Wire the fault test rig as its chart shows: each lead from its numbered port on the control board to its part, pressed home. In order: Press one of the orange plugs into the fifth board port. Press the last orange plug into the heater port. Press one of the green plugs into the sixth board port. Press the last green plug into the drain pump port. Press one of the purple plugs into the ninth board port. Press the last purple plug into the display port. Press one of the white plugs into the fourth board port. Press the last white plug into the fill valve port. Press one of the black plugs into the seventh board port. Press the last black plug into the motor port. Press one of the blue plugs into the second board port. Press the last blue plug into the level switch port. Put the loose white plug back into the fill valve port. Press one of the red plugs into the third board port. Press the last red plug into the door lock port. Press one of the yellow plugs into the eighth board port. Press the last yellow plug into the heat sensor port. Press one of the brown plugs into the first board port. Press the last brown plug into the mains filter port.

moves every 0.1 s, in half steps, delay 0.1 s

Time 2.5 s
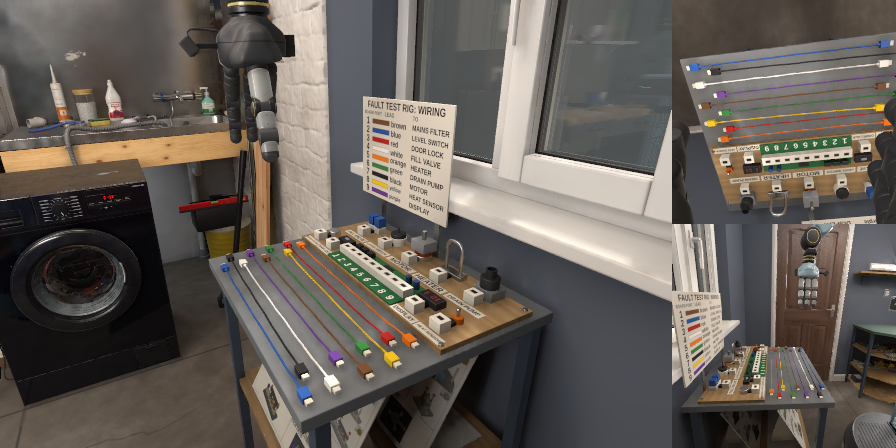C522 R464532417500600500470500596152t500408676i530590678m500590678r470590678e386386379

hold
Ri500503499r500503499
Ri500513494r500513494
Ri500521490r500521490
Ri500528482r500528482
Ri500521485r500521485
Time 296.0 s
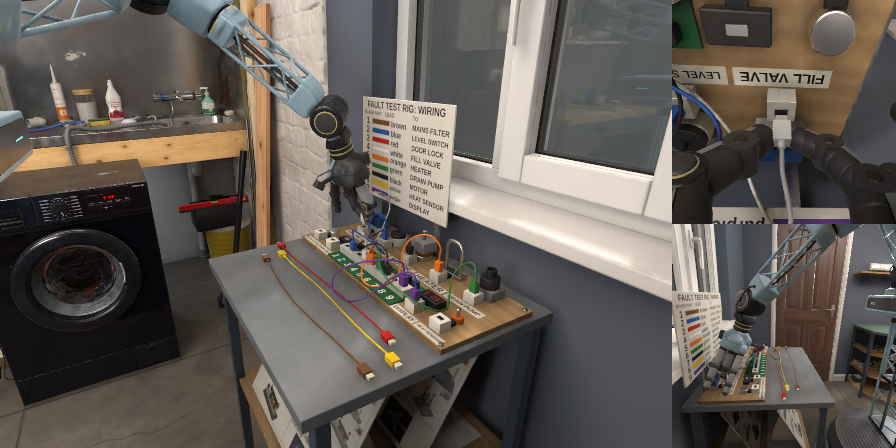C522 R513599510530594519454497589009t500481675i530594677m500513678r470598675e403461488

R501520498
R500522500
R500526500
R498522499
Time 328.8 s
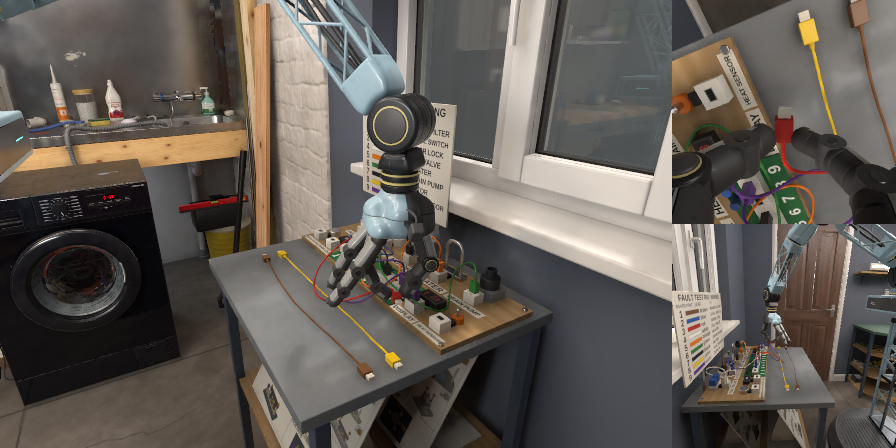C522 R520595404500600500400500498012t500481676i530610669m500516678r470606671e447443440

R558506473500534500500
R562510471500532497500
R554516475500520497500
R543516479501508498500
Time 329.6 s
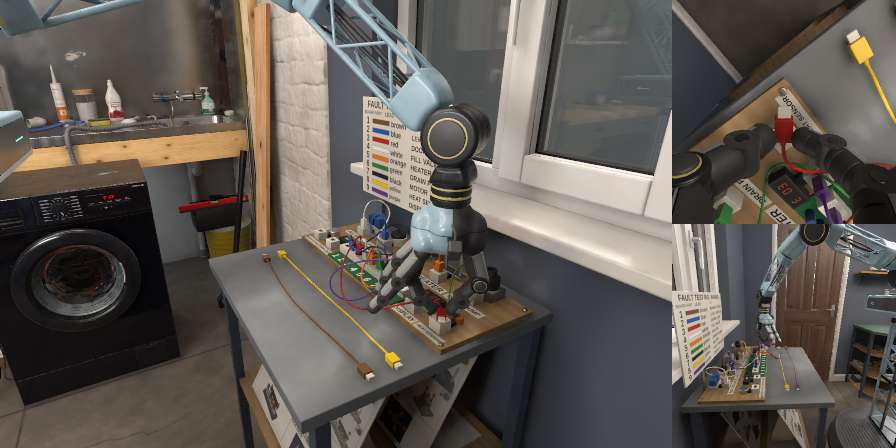C522 R537598396500600500403500523012t500481676i530610669m500516678r470606671e456457436

hold
R503514500
R503524500
R503528500
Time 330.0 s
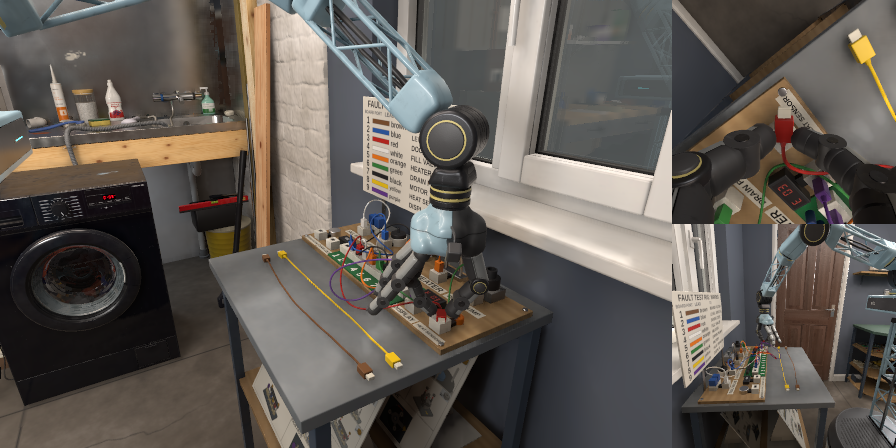C522 R537601396500600500403500523012t500481676i530610669m500516678r470606671e457459436

R501522498
R500518500
R500518500
R500514500
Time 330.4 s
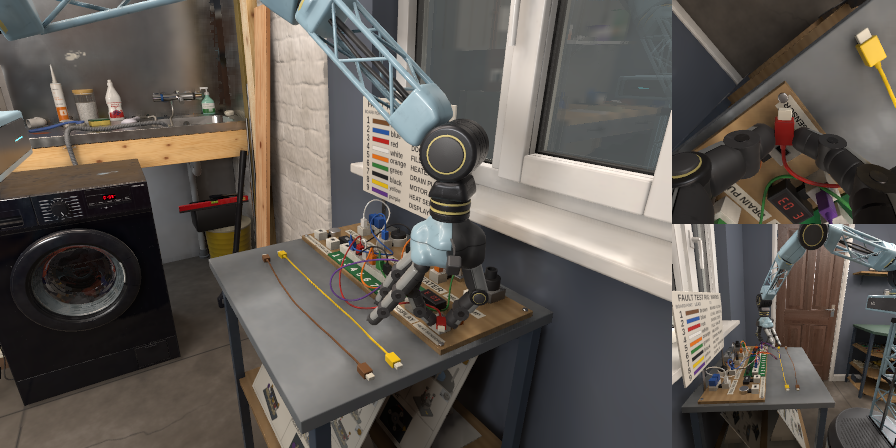C522 R537605396500600500403500523012t500481676i530610669m500516678r470606671e458461436

R500504500
R499486502500498500500
R499474502503496500500
R498474506510490500500
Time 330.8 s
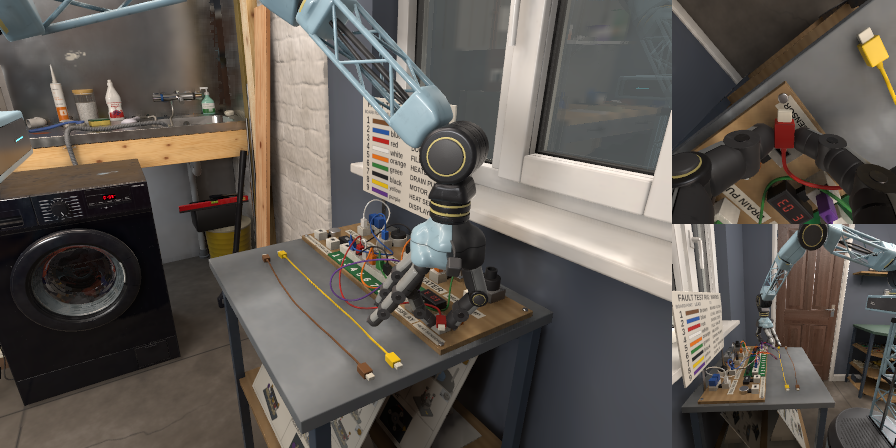C522 R537603396500600501402500522012t500481676i530610669m500516678r470606671e457460436

R494484511516484502500
R493494512520478503500
R492496517523474502500
R492496517526474502500
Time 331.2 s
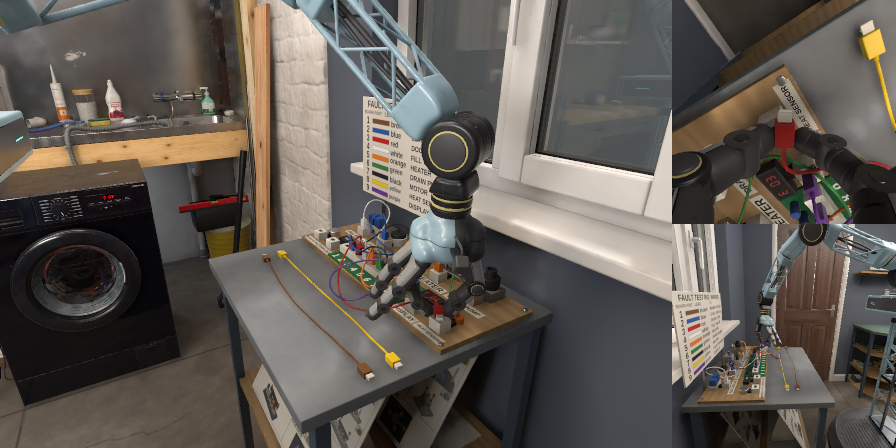C522 R536600399498599514400497507012t500481676i530610669m500516678r470606671e460454427

R494498518526474502500e522486434
R494498518526474502500
R494498518526474502500
R494500518526476502500
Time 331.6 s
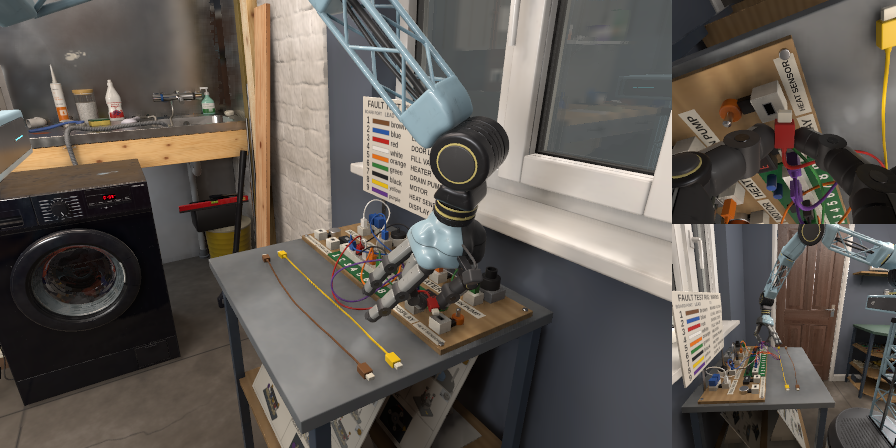C522 R534600404493595530401497487012t500481676i530610669m500516678r470606671e464453414

R494500518526476502500
R495506516528476503500
R496512512528480503500
R498524506525488504500
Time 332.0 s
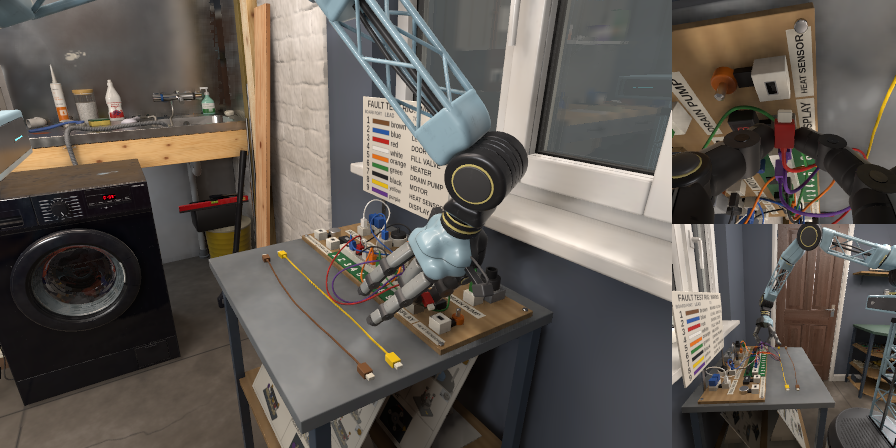C522 R533601407485588545405499470012t500481676i530610669m500516678r470606671e468457404

R500528500519496504500
R501520496509500502500
R502508491498500499500
R502496491491500496500
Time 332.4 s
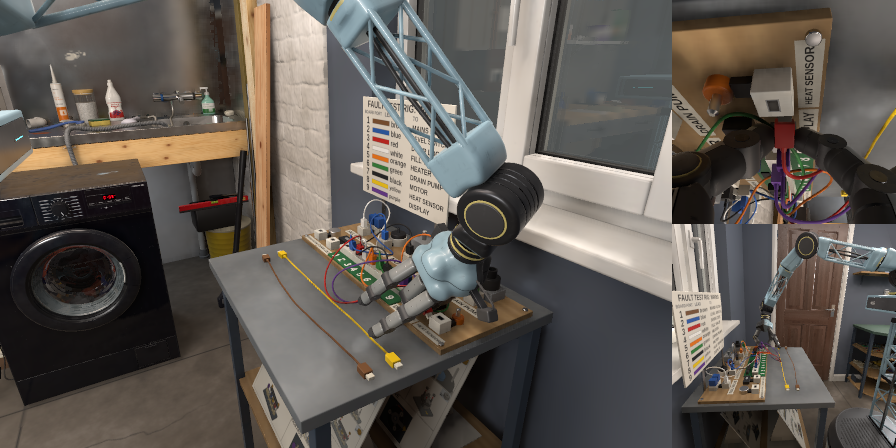C522 R533605407483584551405500468012t500481676i530610669m500516678r470606671e471463399

R502490491488500496500
R503486492485500496500
R503486492485500496500
R503488490486500495500
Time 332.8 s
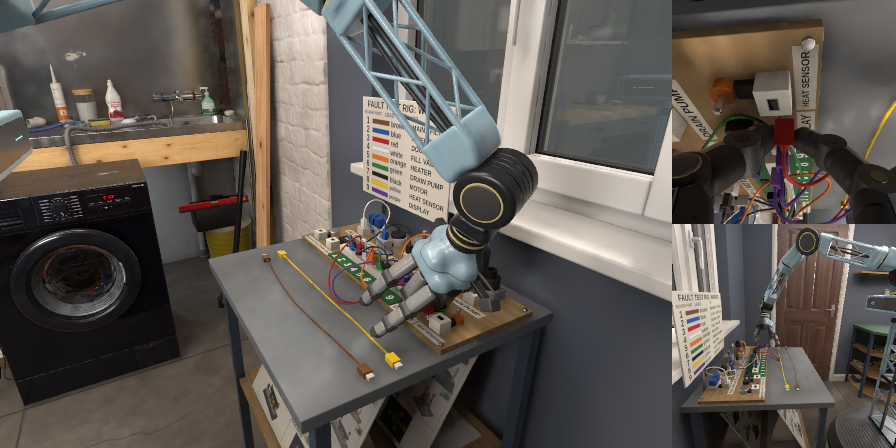C522 R534602405485589543405500468012t500481676i530610669m500516678r470606671e469458404

R503490490486500495500
R504490488484500495500
R506492489484500495500
R502496494490500497500
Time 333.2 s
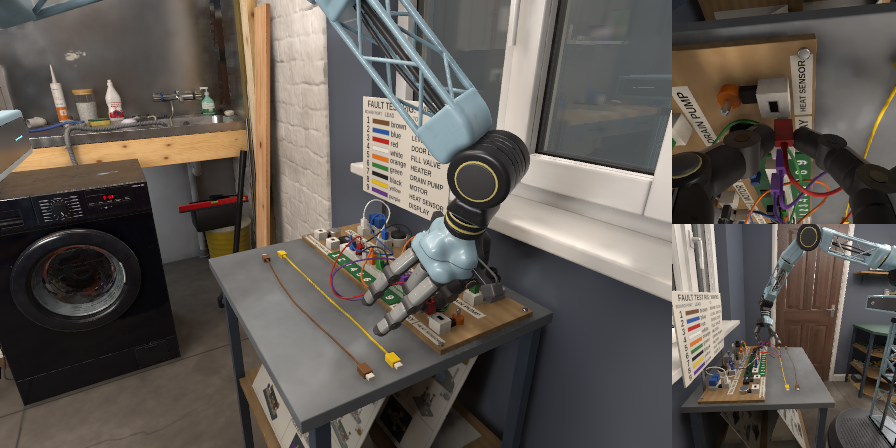C522 R535601403489593534405500468012t500481676i530610669m500516678r470606671e466455410

hold
hold
hold
Rt500506498m500490496r500501500
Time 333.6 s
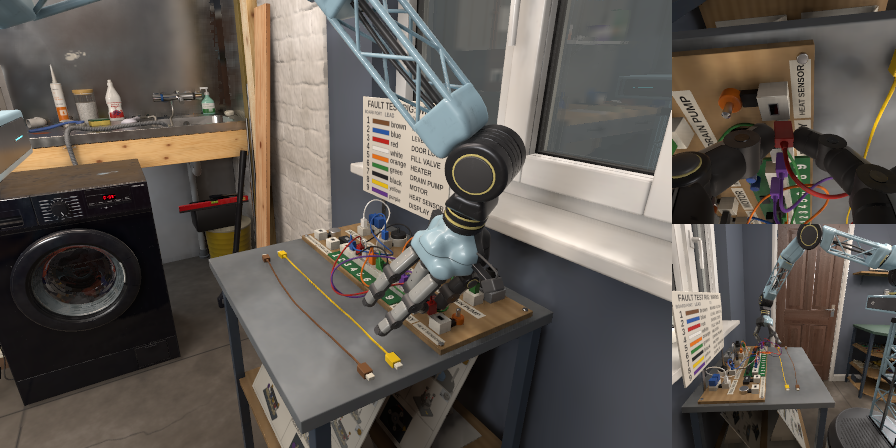C522 R535601402489594532405500468012t500481676i530610669m500516678r470606671e466455411

R500496500t500513495m500480492
R499474502500502500500t500520491i500503497m500470485r500498501
R495448506500506500500t500522490i500501499m500468483r500495503
R492418514500512500500i500501500m500468483r500494503
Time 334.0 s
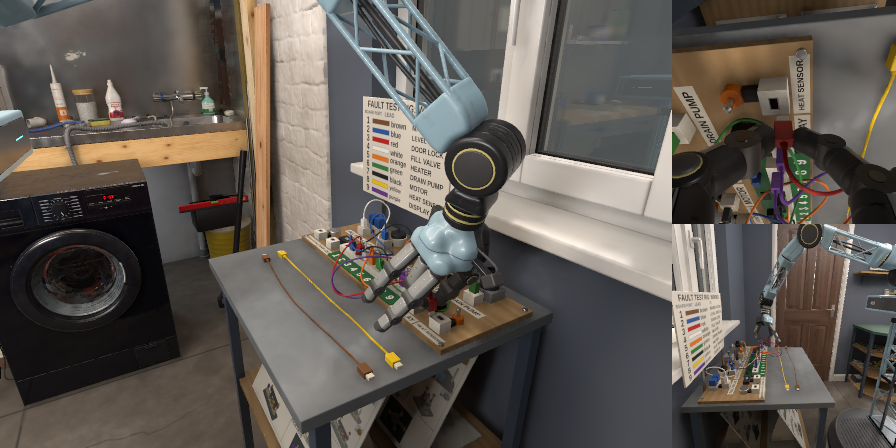C522 R535595403490594532405500470009t500482675i530608670m500515678r470604672e464451412

R486404522500520500500i500501499r500493503
R482410544500528500500
R477432568500534503500i500498501r500495502
R474462588500536503500i500495503r500497502
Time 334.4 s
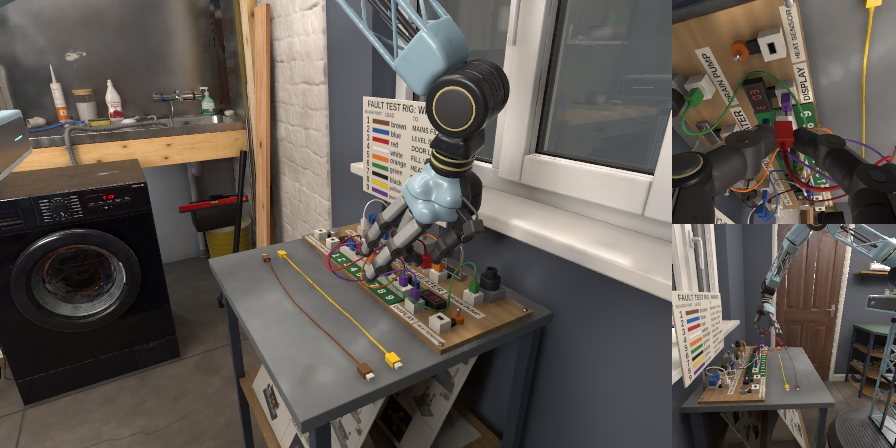C522 R532579409495594534401500486009t500483675i530608670m500515678r470598675e457438416

R476484596500538503500e455464551
R474496602502538501500i500495503r500498501
R475498604502538501500
R473498607499538502500
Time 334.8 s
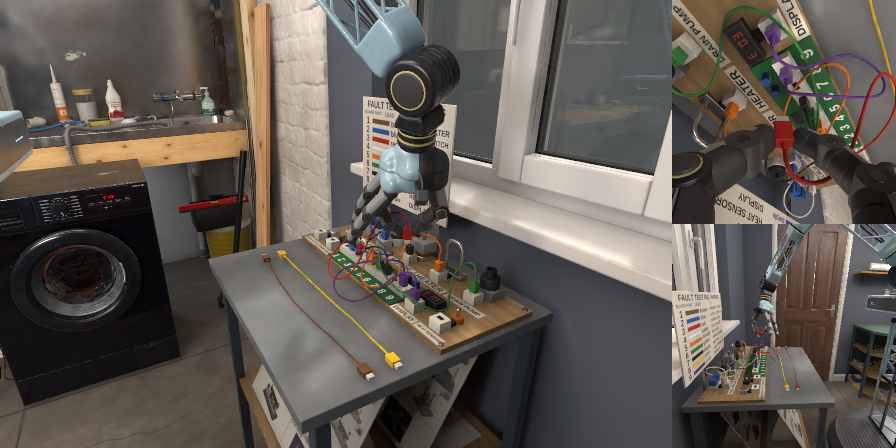C522 R526576432505594535401499517009t500483675i530603673m500515678r470595676e445429430

R473498607499538502500
R472498604500538500500
R474498602500538500500
R474500602500538500500
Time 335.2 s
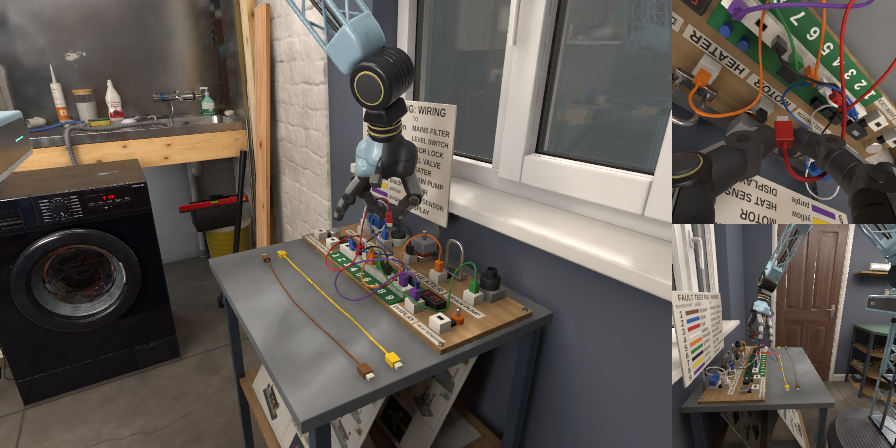C522 R521576455513594532410498544009t500483675i530602673m500515678r470594676e434426444

R472504601500538500500
R470510597502538501500
R469514592502538501500
R467522588500538500500
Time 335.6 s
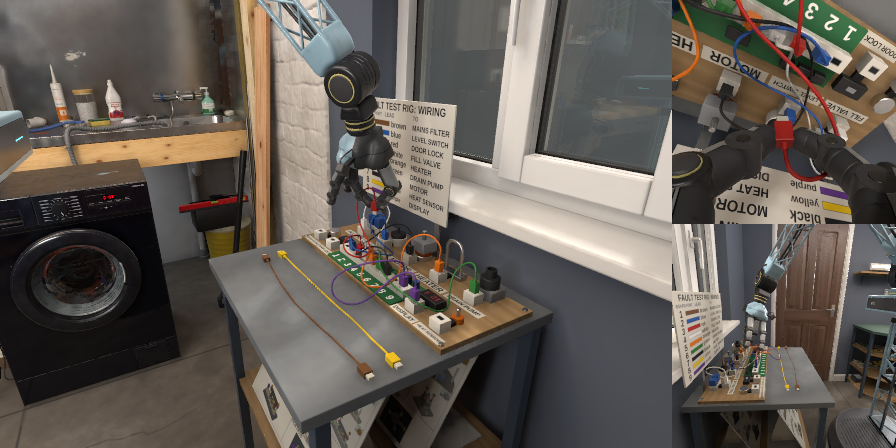C522 R515577475520594528426496568009t500483675i530602673m500515678r470594676e422428457

R462530581500538500500
R451540569501538498500
R437548551501534498500
R423552523500526500500
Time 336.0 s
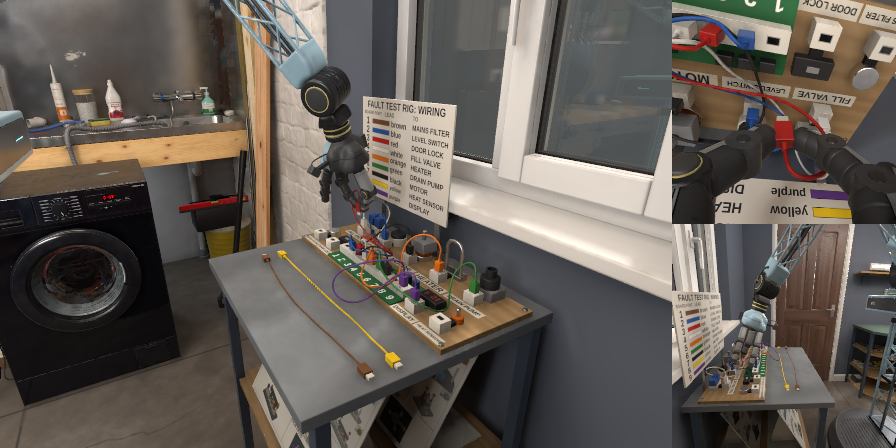C522 R505586490527594522447496585009t500483675i530602673m500515678r470594676e411433470

R418552499500518500500
R438548486500510500500
R464540488
R486526495
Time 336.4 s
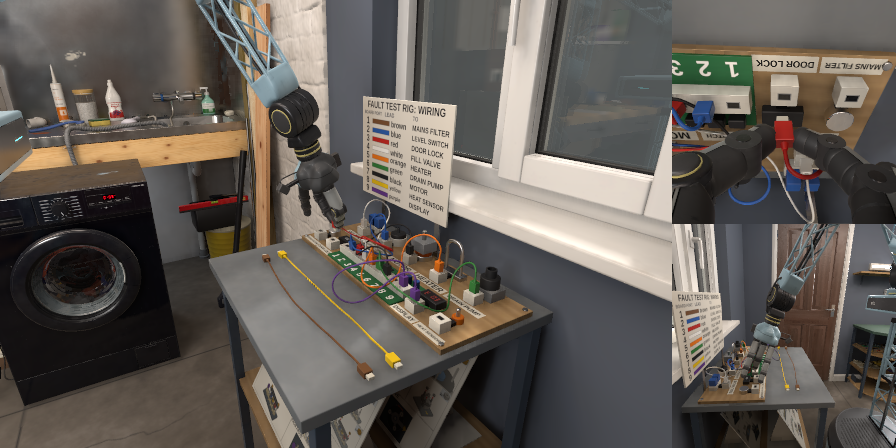C522 R492595489529594519455496589009t500483675i530602673m500515678r470594676e409434472

hold
hold
hold
R500504500500500503500
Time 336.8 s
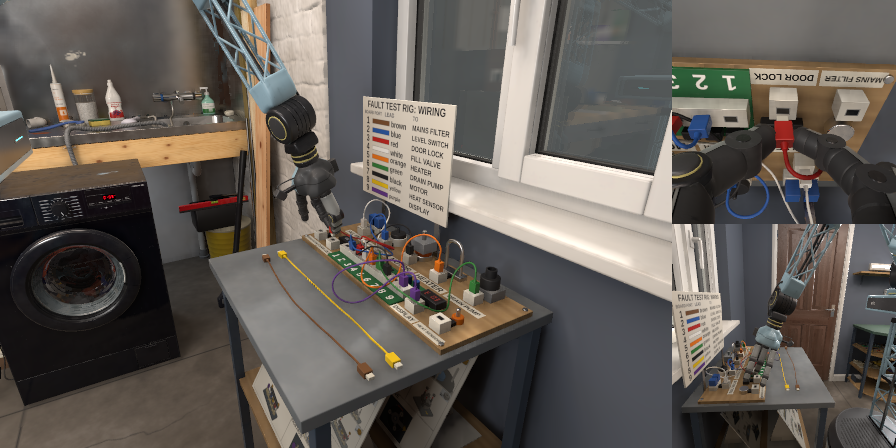C522 R492597488529594519455496589009t500483675i530602673m500515678r470594676e409435472

R502508501
R503512500
R501514498502500501500
R500516500
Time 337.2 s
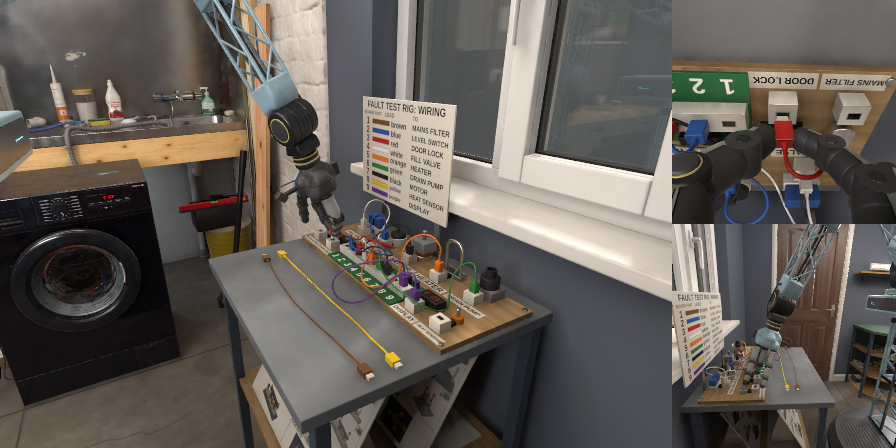C522 R492599489527594519455495589009t500483675i530602673m500515678r470594676e411437472

R501518498
R500522500
R500526500
R498522499
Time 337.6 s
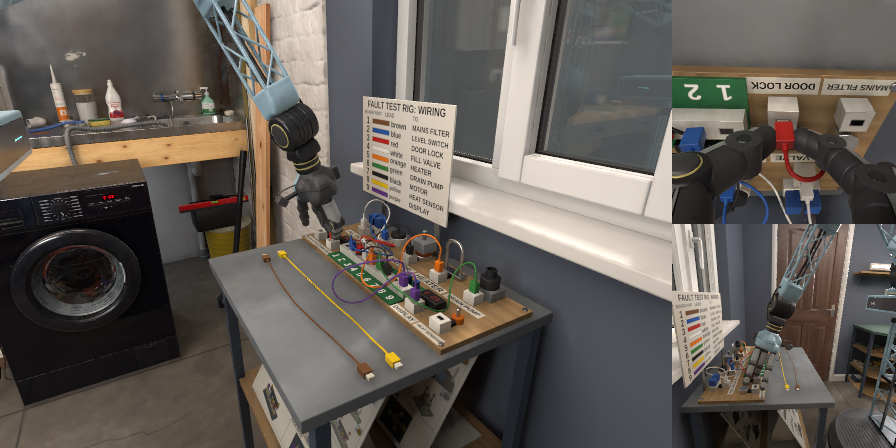C522 R492602489527594520455494589009t500483675i530602673m500515677r470594676e412439473

hold
R500514500
hold
Rt500518492i500499500m500471486
R500506500t500514494m500477490r500499500
R500498500t500509497i500499500m500484494
R500498500t500503499i500501500m500494498r500501500
